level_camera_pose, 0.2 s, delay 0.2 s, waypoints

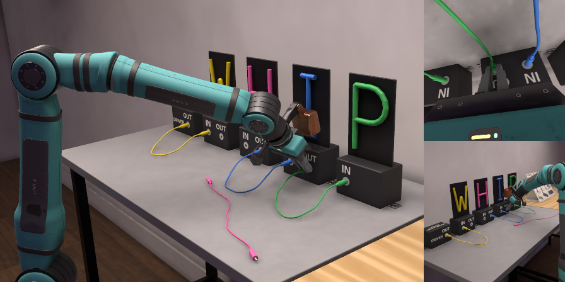R 212 527 1382, 51 78 36, -58 0 81, 11. Camera 579, -2 30 95, 100 6 0
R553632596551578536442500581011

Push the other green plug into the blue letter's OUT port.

R553632595551578536442500581031
